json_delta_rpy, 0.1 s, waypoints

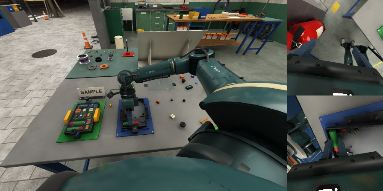R 360 -167 36, -43 25 -87, 74 -45 -50, 17. L 421 416 237, 0 0 -100, 0 -100 0, 110. Base. Head -37 44. Camera 95 -49 481, 58 -43 -69, -60 -80 0

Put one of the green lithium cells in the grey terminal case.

{"right": {"position": {"x": -0.6, "y": -0.8, "z": -4.0}, "rotation": {"roll": -0.7, "pitch": -0.1, "yaw": -0.1}, "grip": 0.20}, "left": {"position": {"x": 0.1, "y": 0.0, "z": -0.1}}, "base": {"forward": 0.1, "left": 0.2, "turn_left": 0.0}, "head": {"pan": 0.5, "tilt": -0.2}}
